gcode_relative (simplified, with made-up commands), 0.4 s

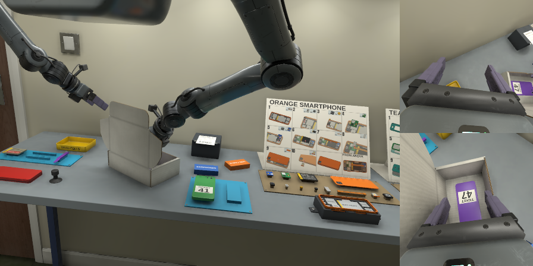R 326 110 83, 12 63 -76, 98 -18 0, 82. L 403 416 190, 74 -20 -64, -26 -97 0, 94. Base. Camera -421 -462 458, 86 41 -31, 45 -89 7

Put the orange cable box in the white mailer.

T1 G91 G1 X38.7 Y-49.8 Z25.4 A0.4 B-0.7 C-17.0 S76.1
